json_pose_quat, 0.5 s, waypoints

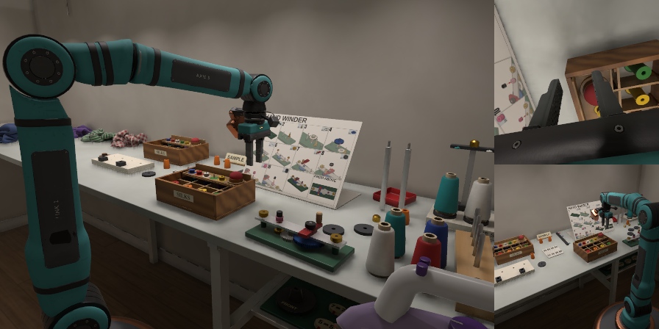R 616 42 954, 0 1 -100, -93 -36 0, 38. Base. Camera 62 -814 1220, 51 82 -26, 85 -53 -1
{"arm": {"position": [0.616, 0.042, 0.954], "rotation": [0.003, -0.825, 0.565, 0.003], "gripper": 0.038}, "base": [0.000, 0.000, 0.000]}

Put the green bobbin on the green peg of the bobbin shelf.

{"arm": {"position": [0.723, -0.152, 0.953], "rotation": [0.000, -0.825, 0.566, 0.000]}}
